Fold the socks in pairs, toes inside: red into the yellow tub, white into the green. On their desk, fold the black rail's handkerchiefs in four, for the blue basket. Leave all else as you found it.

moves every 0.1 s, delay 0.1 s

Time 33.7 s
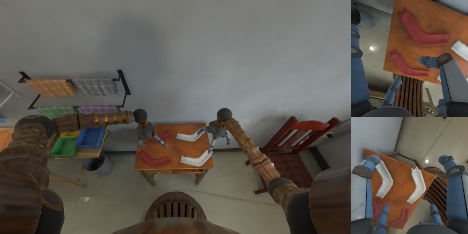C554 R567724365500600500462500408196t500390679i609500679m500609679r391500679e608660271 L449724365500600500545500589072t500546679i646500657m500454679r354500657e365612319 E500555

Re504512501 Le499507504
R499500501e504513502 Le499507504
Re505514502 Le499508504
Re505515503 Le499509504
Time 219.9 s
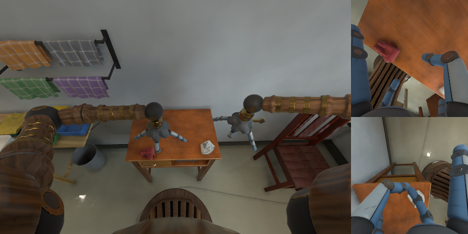C554 R584686352501600500430501429000t500490674i636500666m500506672r363500664e656566297 L475688343500600500507500600096t500558679i644500659m500442679r354500657e372609327 E500554

R471502497499485500500t500495503i509500493m500507504r495500496 L485502496
R471502496499485501500t500495503i510500491m500508504r491500493e489501517 L485502496500502500500
R471502496500485501500t500498502i505500496m500505503r495500496e489501516 L486503496
R471502496500485500500i504500496m500503502e489503516 L486503496499501500500
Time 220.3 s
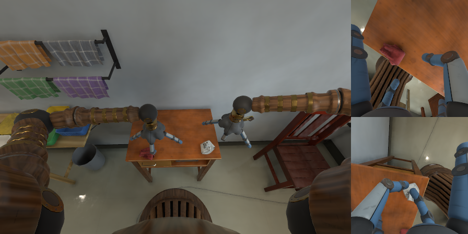C554 R572687350500600500448500415010t500485678i643500660m500514677r356500659e651566307 L469688341500600500509500600096t500558679i644500659m500442679r354500657e366609323 E500555

R470503496500486500500e487503518 L486503496499502500500
R469503495500486500500 L485503496500502500500
R467504494500485500500 L485503495500502500500
R464506493500485500500 L485504494500503500500
